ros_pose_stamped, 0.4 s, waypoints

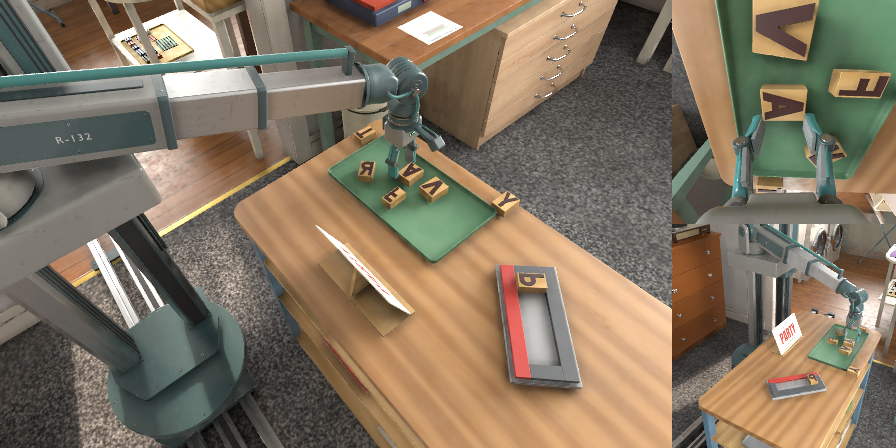R 231 718 30, 1 0 -100, 13 -99 0, 49. Camera 764 205 761, -53 31 -79, 60 80 -9
pose: {position: {x: 0.2307, y: 0.7184, z: 0.0295}, orientation: {x: 0.998, y: 0.063, z: 0.003, w: 0.000}}
gripper: {position: 0.0491}

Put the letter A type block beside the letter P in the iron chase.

gripper: {position: 0.0660}
